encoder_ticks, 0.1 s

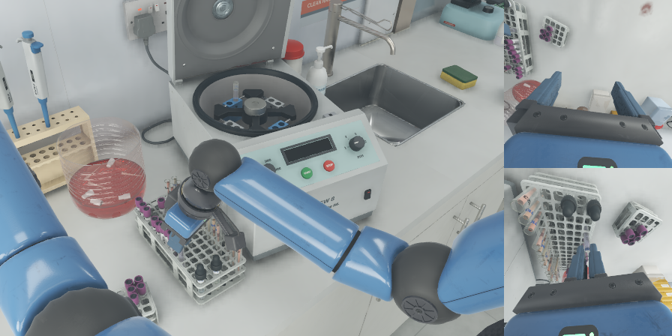R joints -18 26 78 0 -83 0, 640 -30 104, 34 11 -93, -31 95 0, 11. L joints 0 49 66 0 -115 0, 683 216 252, 0 0 -100, 0 100 0, 94. Torso joints 818. Camera 143 256 743, 57 -52 -64, -65 -76 4
1838,2345,2934,2044,1105,2053,11,2048,2611,2795,2048,738,2048,94,818

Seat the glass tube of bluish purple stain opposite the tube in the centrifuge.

1839,2356,2980,2045,1046,2053,8,2048,2611,2795,2048,738,2048,94,818
